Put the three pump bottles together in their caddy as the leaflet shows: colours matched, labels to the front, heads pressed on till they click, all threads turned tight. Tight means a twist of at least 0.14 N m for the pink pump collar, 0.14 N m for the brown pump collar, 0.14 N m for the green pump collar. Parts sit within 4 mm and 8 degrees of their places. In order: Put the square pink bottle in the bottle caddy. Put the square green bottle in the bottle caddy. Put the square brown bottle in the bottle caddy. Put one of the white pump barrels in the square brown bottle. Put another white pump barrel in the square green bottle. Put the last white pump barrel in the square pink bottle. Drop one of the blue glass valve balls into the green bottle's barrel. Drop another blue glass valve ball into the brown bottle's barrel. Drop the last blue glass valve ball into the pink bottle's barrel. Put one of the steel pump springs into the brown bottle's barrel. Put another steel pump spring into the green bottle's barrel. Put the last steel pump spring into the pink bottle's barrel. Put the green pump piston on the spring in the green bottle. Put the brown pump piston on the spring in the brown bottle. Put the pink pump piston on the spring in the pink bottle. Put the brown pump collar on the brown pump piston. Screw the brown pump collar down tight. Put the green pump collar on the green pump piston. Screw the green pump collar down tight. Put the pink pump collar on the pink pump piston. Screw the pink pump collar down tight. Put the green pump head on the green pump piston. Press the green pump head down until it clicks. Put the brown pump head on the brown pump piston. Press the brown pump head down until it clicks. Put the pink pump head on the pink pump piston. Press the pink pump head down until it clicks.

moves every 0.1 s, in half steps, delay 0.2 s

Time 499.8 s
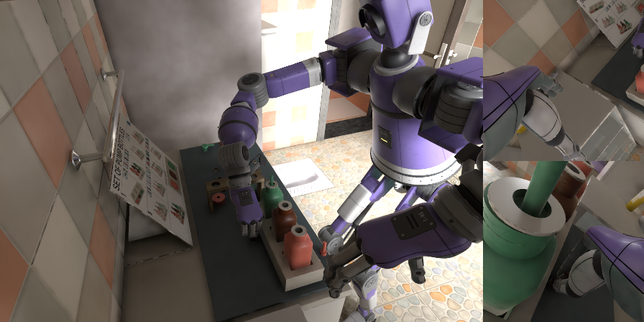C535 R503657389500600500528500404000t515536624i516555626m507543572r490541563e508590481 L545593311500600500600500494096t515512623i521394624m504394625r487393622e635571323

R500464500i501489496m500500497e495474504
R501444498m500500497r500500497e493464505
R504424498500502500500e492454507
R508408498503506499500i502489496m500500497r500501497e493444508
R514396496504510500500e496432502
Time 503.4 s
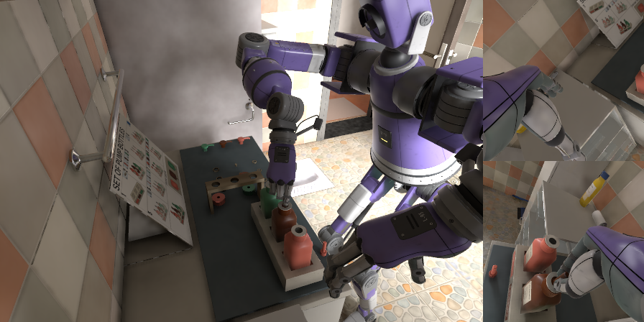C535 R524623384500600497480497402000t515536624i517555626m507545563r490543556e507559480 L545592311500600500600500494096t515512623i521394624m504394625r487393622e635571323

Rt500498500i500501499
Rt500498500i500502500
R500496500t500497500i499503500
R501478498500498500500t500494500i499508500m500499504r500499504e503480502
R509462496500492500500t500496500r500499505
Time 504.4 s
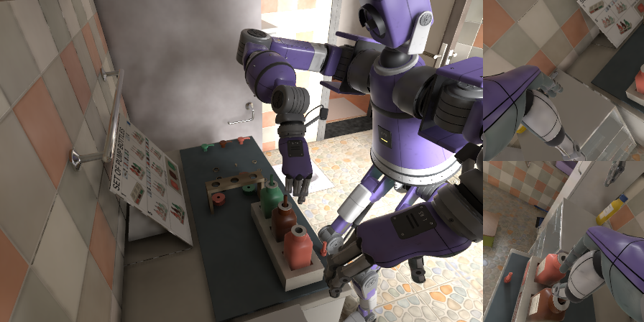C535 R534617381501600498506498400010t515529625i515565626m507543571r490540564e508555477 L545592311500600500600500494096t515512623i521394624m504394625r487393622e635571323

R558594480502458501500m500500502e507562448
R539592488500472500500e507560460
R520578493500486500500
R507560500500494500500
R500536500
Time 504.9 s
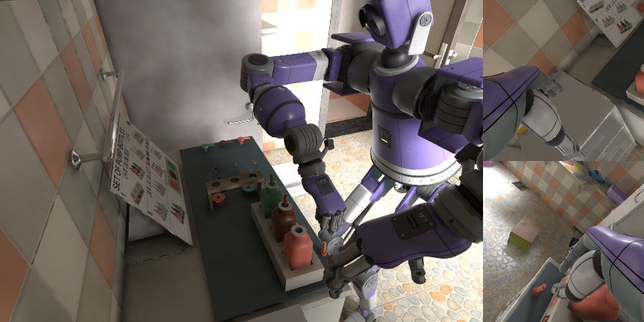C535 R549639375500600500543500410011t515529625i515565626m506543574r490540566e510570463 L545593311500600500600500494096t515512623i521394624m504394625r487393622e635572323

R500520500
hold
hold
hold
R500520500
R500538500
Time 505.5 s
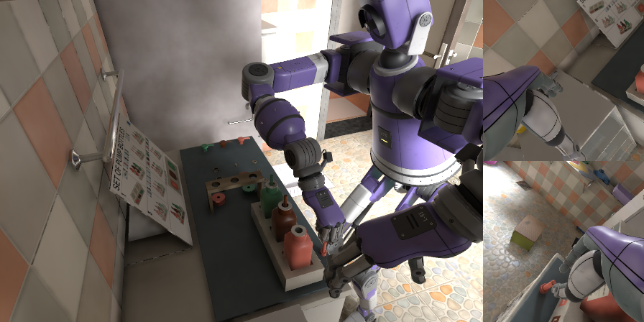C535 R550646375500600500545500410011t515529625i515565626m507543574r490540566e510576461 L545592311500600500600500494096t515512623i521394624m504394625r487393622e635572323

R502544501
R499536502
R499526502e503512499
R500518500e502504497
hold
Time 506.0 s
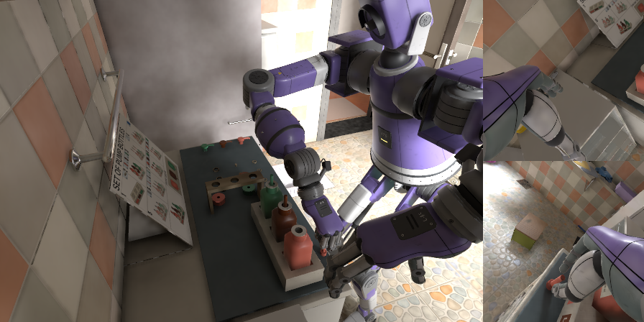C535 R550655375500600500545500410011t515529625i515565626m507543574r490540566e511581461 L545593311500600500600500494096t515512623i521394624m504394625r487393622e635572323

R500504500
hold
hold
Rt500503500i500496500
Rt500506500i500494500
Ri500494500
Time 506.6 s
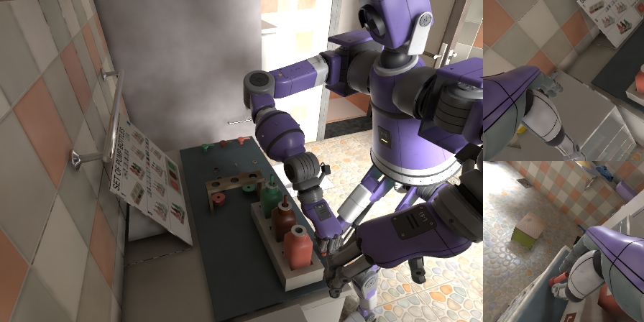C535 R550657375500600500544500410011t515529625i515565626m507543574r490540566e511582460 L545592311500600500600500494096t515512623i521394624m504394625r487393622e635572323

Rt500505500i500493500
Rt500505500i501494500
Rt500505500i501493500
Rt501503499i501495498
Rt501507497i501491496m500500498r500500499
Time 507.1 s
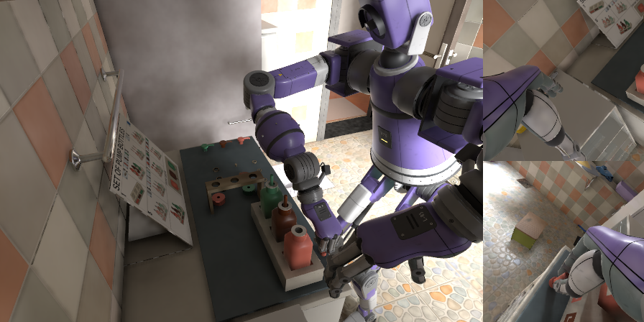C535 R550657375500600500544500410000t515535625i516557626m506543574r490540566e511582460 L545592311500600500600500494096t515512623i521394624m504394625r487393622e635572323

R500498500t501511496i502489496m500500497r500500497
R500488500m500500497
R500474500m500500497r500500497
R498454499m500500497r500500497
R498434499m500500497
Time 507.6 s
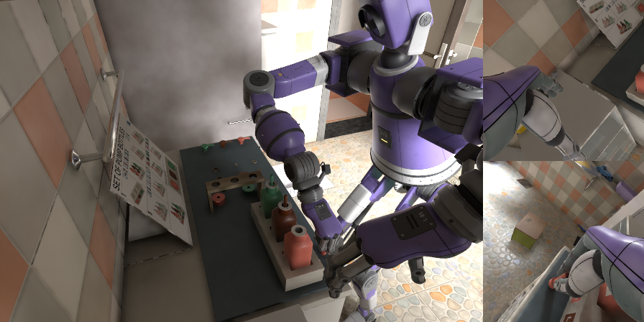C535 R550656375500600500544500410000t515536624i517555626m507544572r490540563e511581460 L545593311500600500600500494096t515512623i521394624m504394625r487393622e635572323

R495412497502498501500t502507498i501493498m500500497r500500497e497446505
R488398493503496502500t501505499i500495499m500500497r500501498e500438504
R479394485505494503500i500495498e504446498
R469400477508490502500t501506498i501494497r500501500e509458484
R451408465513484505500t501505498i501495498
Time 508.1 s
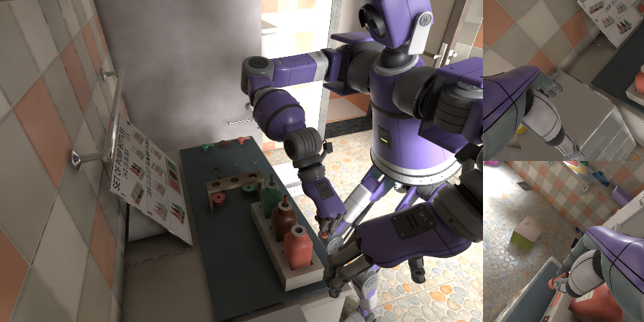C535 R548636374499600501546501411000t515536624i516556626m507544567r490541559e510570462 L545592311500600500600500494096t515512623i521394624m504394625r487393622e635571323

R438424455516480509500m500500501
R435452453516478509500t501506498i500494498r500500501
R442480460513482510500t501507498i501493497
R466508475508488507500t501508498i501492497m500501499r500501499
R487522490t501509497i501491497m500501498
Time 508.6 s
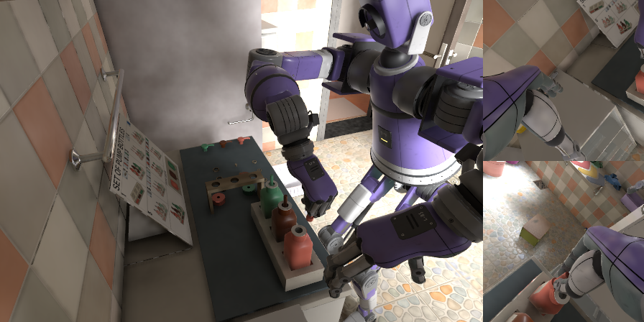C535 R535615366493599511558513419000t515536624i516556626m507544567r490541559e516563451 L545592311500600500600500494096t515512623i521394624m504394625r487393622e635571323

R496520500t502510497i502490497m500500497r500501498
R497508501t501506498i501493498m500500498
Rt501504499i501495499m500500501
Rr500499501
Rm500500502r500499502
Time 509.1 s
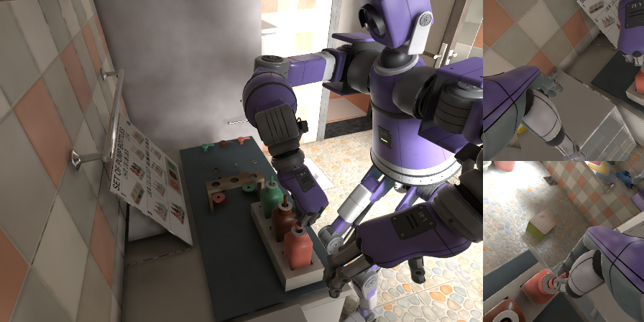C535 R530618363490598514562518423000t515536624i516555626m507544564r490543557e519566446 L545592311500600500600500494096t515512623i521394624m504394625r487393622e635572323

R500504500501500503500m500499502
R500508500500500504500
R501510498
R501508498
R501504498497500498500
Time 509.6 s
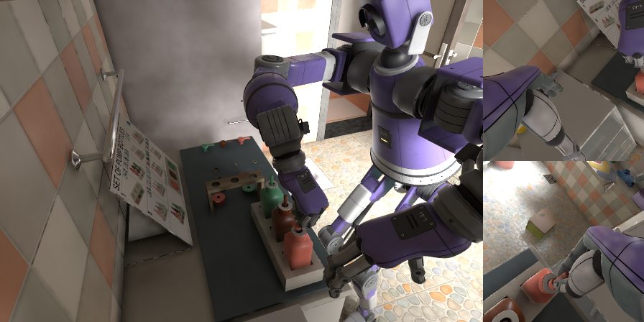C535 R530618362488598514561519423000t515536624i516555626m507544567r490542559e519566446 L545592311500600500600500494096t515512623i521394624m504394625r487393622e635572323

R500502500492500493500
R497504505485500489500e481512528
R493506508481500484500
R492508509481500484500
R495510509483500485500
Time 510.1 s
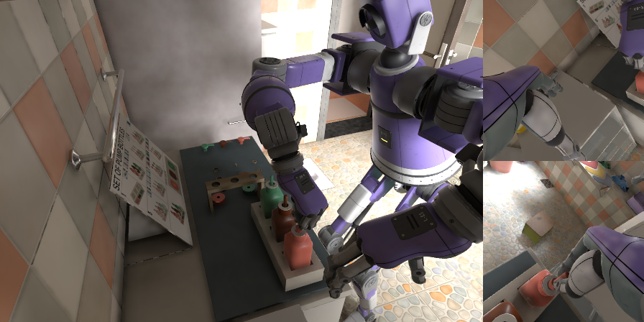C535 R530620362492599508562512422000t515536624i516555626m507544567r490542559e517568449 L545592311500600500600500494096t515512623i521394624m504394625r487393622e635571323

R497510505489500491500
R499510502
R502508501498500499500
hold
hold
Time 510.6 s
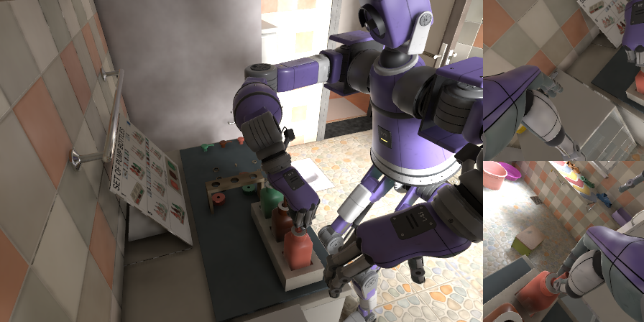C535 R529622363501600496562496422000t515536624i516555626m507544567r490542559e513574456 L545592311500600500600500494096t515512623i521394624m504394625r487393622e635571323

hold
hold
hold
Li501500500r500513502
Li502500500m501500500r500546492
Li502500500m502500500r502560468
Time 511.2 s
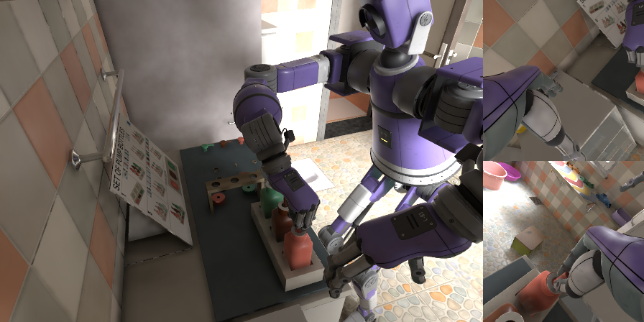C535 R530623364502600496562496422000t515536624i516555626m507544567r490542559e513575456 L545592311500600500600500494096t515512623i521394624m504394625r487393622e635571323

Lr503547450
Lr503520459
Lr501504480
Lr500501493
Rr500500501 Lt500499500i500503501m500501500r500499495
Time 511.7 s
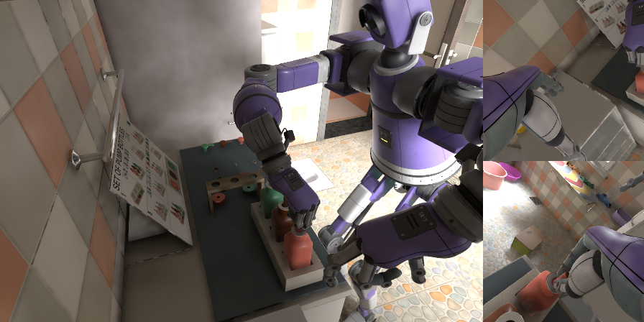C535 R530623364502600496562496422000t515536624i516555626m507544567r490542559e513575456 L545592311500600500600500494096t515512623i523394624m506394625r490461573e635571323

Rt500502499i500498499 Lt500494501i500510501m500507500
Rt500499500i500501500r500500499 Lt500489501i500514501m500512500
Rt500499500r500500499 Lt500485501i501512500m500512500
Rt500498500i500502500 Lt500487500i501511500m500512500
Rt500498500i500502500 L494502518t500488500i500509500m500512500
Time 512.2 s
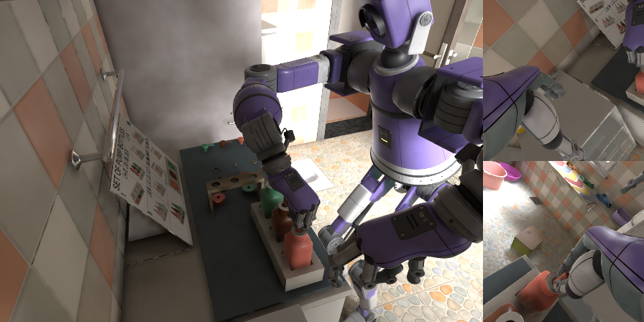C535 R530623364502600496562496422000t515535624i516556626m507544567r490542559e513575456 L545592311500600500600500494083t515503624i523407626m506403625r490460566e635571323

Rt500496500i499504500 L487508543t500494500i500504500m500505500
R498482503t500495500i499508500m500500502r500499503 L477514572t500495500i500503500m500505500
R498458508t500497500i499506499r500499505 L467516597t500496500m500502500
R491442532500508500500m500500502r500499505 L462520617t500501500i500501500m501501500
R481442565502518501500m500500502r500500504e476450574 L461522623t500497500i500502500m500502500
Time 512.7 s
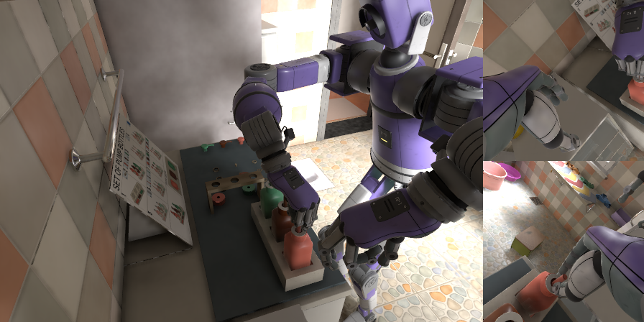C535 R530621364502600496562496422007t515530624i516561626m507544568r490541560e513574456 L542594320500600500600500494059t515490624i524417626m506415625r490460566e635572323

R470452596502528501500m500500502r500500502e471452610 L459522626t499500500i500501500
R465474616501532498500m500500502e475468631 L459522626t500499500m500501500e428502500
R464490625501534498500m499500502e486480640 L459524626t500501500i500499500e417502503
R463492627503534499500m499500502e500482639 L459522626e404502509
R464494625503534499500m500500502e513488637 L459522626
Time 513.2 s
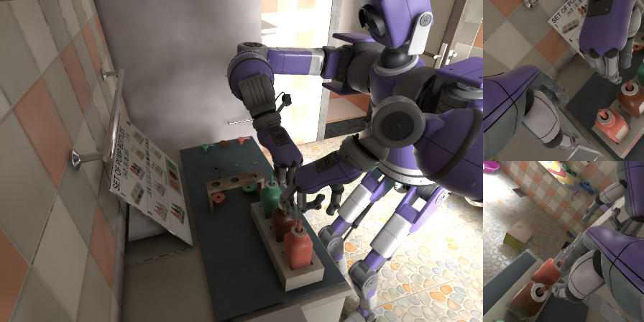C535 R523609386500600496544496410010t515529624i515565625m507543572r490540565e507564478 L531601356500600499600499494054t515488624i524419626m506418625r490460566e621574322

R463494627503536499500m500500502e526492635 L460522629
R463496627503536499500e537502632 L460524629
R462496628503534499500e548506628 L458524628
R463496624503534499500e555510615 L460522625
R462492626503536499500e566514613 L458522628
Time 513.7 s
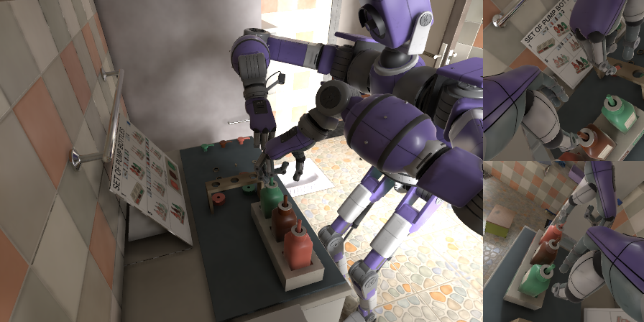C535 R513607420499600497512497401010t515529624i515565625m506543574r490540565e511561516 L520607390501600500600499494055t515488624i524418626m506418625r490460566e592574328

R463496627504534498500e574522603 L459524626
R463494624503534499500e579522590 L460524625
R462494626503534499500 L460530625
R463494627503534499500 L461538623
R463494627503536499500 L463550620
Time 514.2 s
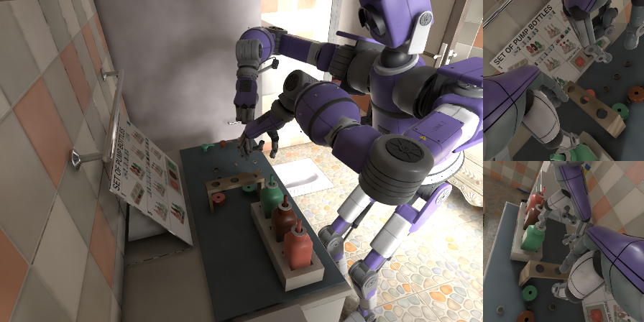C535 R503605453499600498480498402010t515529624i515565625m506543574r490540565e530566545 L509613423501600500600499494055t515488624i524418626m506418625r490460566e563576349

R463494624503536499500 L465564612
R466494614501532498500 L469582598e468540595
R472498597501526498500 L474598577e484546576
R480506567503518499500 L482606552e495554553
R487516539502510501500 L491604527e509572533
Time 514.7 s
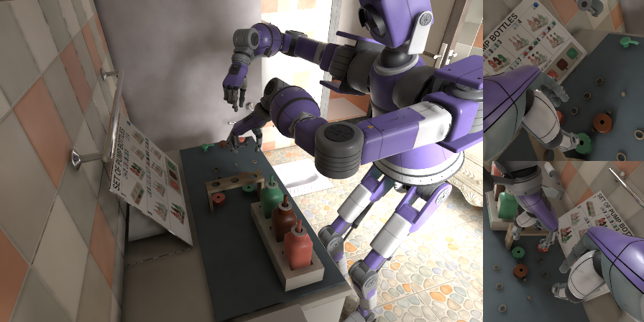C535 R494604486500600499451499413010t515529624i515565625m506543574r490540565e551573560 L499630453501600499600499494055t515488624i524418626m506418625r490460566e549583377

R494516515502504501500 L498582508e515568514
L500558500e513546505
L499532497
hold
hold
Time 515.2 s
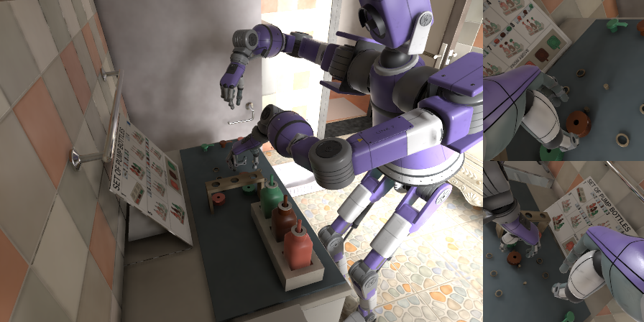C535 R491607494500600500445500417010t515529624i515565625m506543574r490540565e557575562 L498651459501600500600499494055t515488624i524418626m506418625r490460566e550598386

hold
L500518500e508522502
L498534499e515540506
L500538500e513536505
L500528500
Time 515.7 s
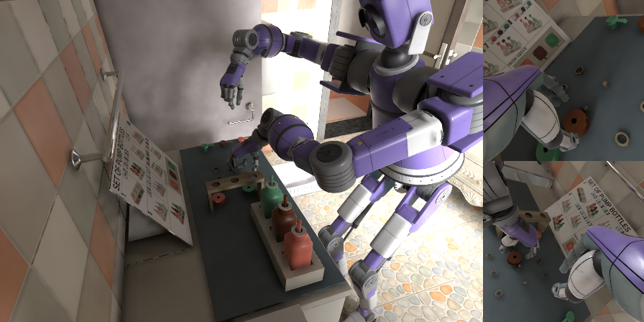C535 R491607494500600500445500416010t515529624i515565625m506543574r490540565e557575562 L497655459501600500600499494055t515488624i524418626m506418625r490460566e551601386

L500522500
L500514500
L500508500
hold
hold
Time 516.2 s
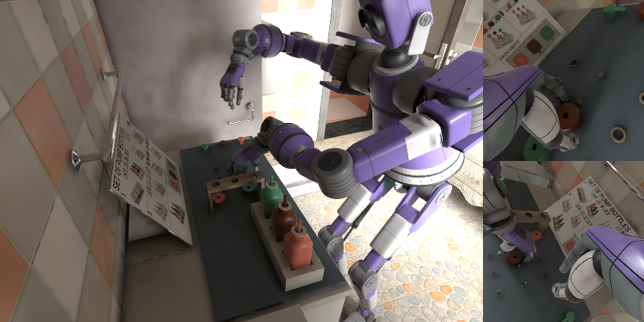C535 R491607494500600500445500416010t515529624i515565625m506543574r490540565e557575562 L497661459500600500600500494055t515488624i524418626m506418625r490460566e553607388

hold
Lt500495500i500505500m500505500
hold
Lt500495500i500505500m500505500
Lt500496500i500506500m500505500
Lt500496500i500506500m500505500
Lt500496500i500506500m500505500
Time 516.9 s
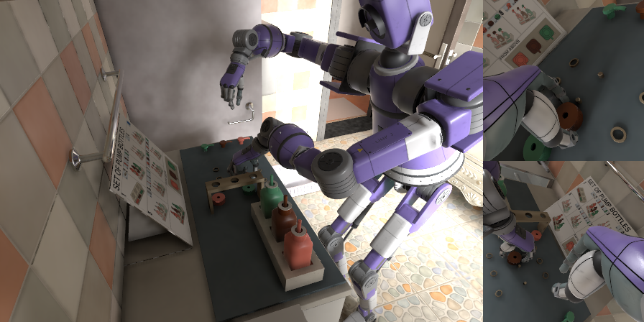C535 R491607494500600500445500416010t515529624i515565625m506543574r490540565e557575562 L497661458500600500600500494046t515484624i524423626m506423625r490460566e553607388

Lt500501500i500501500m500505500
Lm500505500
Lt501494499i499505499m500502499
Lt501483497i499509498m500505498r500500497
Lt501482497
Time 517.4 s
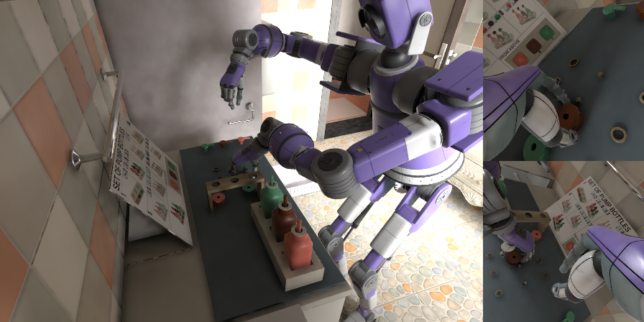C535 R491607494500600500445500416010t515529624i515565625m506543574r490540565e557575562 L497661458500600500600500494040t515483625i524427626m506430626r490460566e553607387

Lt501481496i499509498m500506498r500500497
L500492500t502481496i499510498m500507498r500500497
L500480500r500500497
L502462497500498500500r500500497
L502440492500496500500r500500497
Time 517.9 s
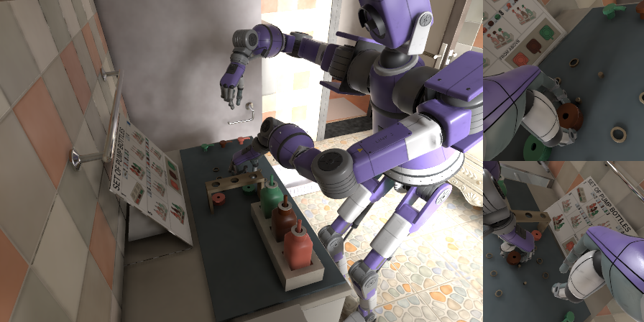C535 R491607494500600500445500416010t515529624i515565625m506543574r490540565e557575562 L497660458500600500600500494036t514480624i524429626m506430625r490460562e553607387

L506420478500492500500e490462478
L513406461500488500500t502480496i498511497m499508497r500499498e490450466
L519402444500482500500t502479495i498512497m499509497r500499498e490432453
L524410431499476497500t503476494i498513497m500510496e496434447
L527418421499472497500t503474493i499514496m500511496r500499499e506450446
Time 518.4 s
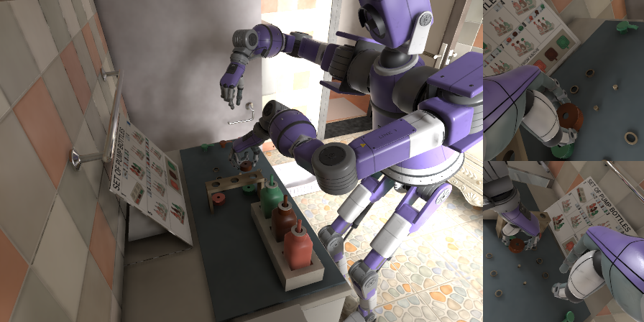C535 R491606494500600500445500416010t515529624i515565625m506543574r490540565e557575562 L499643454500600500600500499036t514480624i524429626m506430625r490459558e551599382

L531426411498468499500e514460441
L533434403498466499500r499498499e518438434
L534442402499466497500e524406431
L534444402499464497500e533404431
L535444400499464497500e543416435
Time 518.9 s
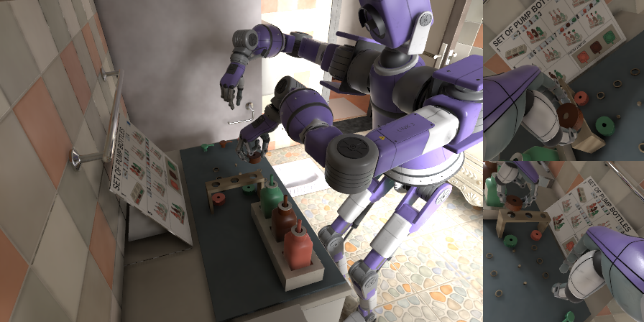C535 R491607494500600500445500416010t515529624i515565625m506543574r490540565e557575562 L507622432500600500597500525036t515480624i525429625m506430625r490457556e553583366

L535446400498464499500e551412440
L534446397498464499500e561410443
L535454396499464497500e566428446
Re498506499 L536470394499462497500e572440447
L533498403501466498500e565466457
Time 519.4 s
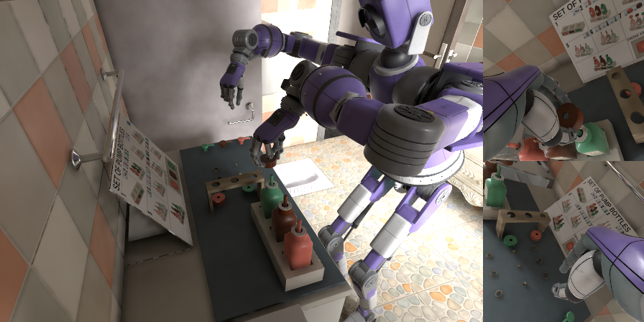C535 R491606494500600500445500416010t515529624i515565625m506543574r490540565e557575562 L515608408500600500585500552036t515480624i525429625m506430625r489456555e565559349

L526534427500474500500
L515552458498484499500
L506548482
L500532496
L500516500
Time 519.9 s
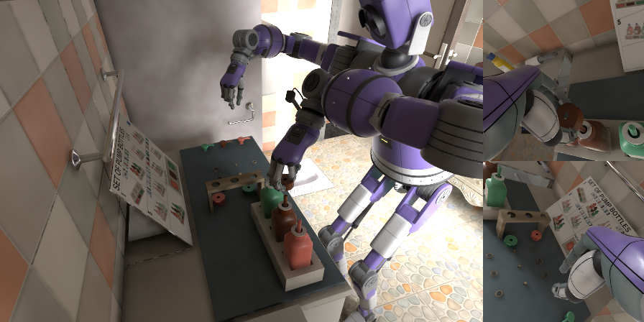C535 R491606493500600500445500416010t515529624i515565625m506543574r490540565e557576562 L523609384500600500567499574036t515480624i525429625m506430625r489456555e579555338

hold
hold
L500502500
L503506499
L503510499502500501500
L503512499
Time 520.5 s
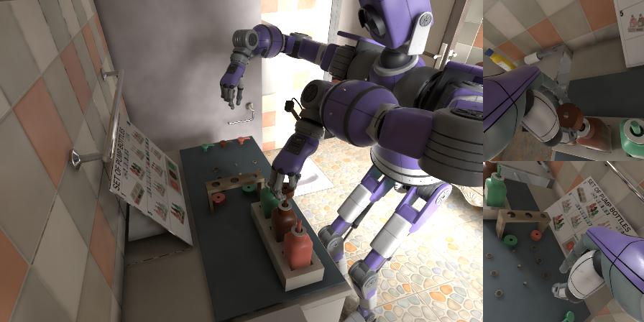C535 R491607494500600500445500416010t515529624i515565625m506543574r490540565e557576562 L524614384501600500566500575036t515480624i525429625m506430625r489456555e578557338

L502512501
L502512501
L500512500
L500512500
L500512500
